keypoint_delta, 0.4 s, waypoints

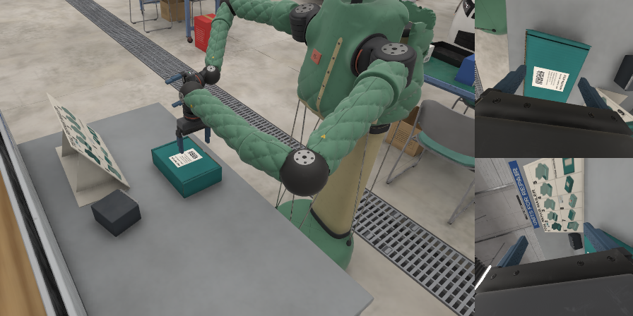R -260 716 1325, -78 17 -60, 14 98 11, 110. L -132 756 1011, -1 100 -1, -79 -1 -61, 103. Base. Camera 939, 2 63 78, 100 -4 0

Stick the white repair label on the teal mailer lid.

R498500500501500501500500501 L541459455497502498508499507 B500500499
